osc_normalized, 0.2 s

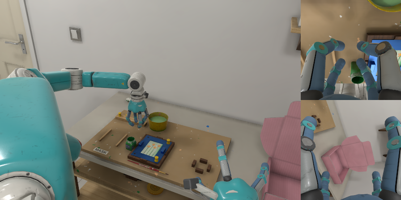R 438 -284 361, 59 78 -22, 78 -48 40, 126, tips 0 -73 123, 72 0 123, 0 72 123, -72 0 123. L 477 362 93, 0 0 -100, 100 -9 0, 33, tips 0 23 123, 23 0 123, 0 -23 123, -23 0 123. Base. Camera 104 -590 771, 37 80 -48, 91 -41 1

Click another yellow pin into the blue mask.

[0.000, 0.000, 0.000, 0.000, 0.000, 0.000, -1.00, 0.000, 0.000, 0.000, 0.000, 0.000, 0.000, 0.000, 0.000, 0.000, 0.000, 0.000, 0.000, 0.004, 0.277, 0.001, 0.013, 0.003, -0.005, 0.48, 0.000, 0.000, 0.000, 0.000, 0.000, 0.000, 0.000, 0.000, 0.000, 0.000, 0.000, 0.000, 0.000, 0.000, 0.000]
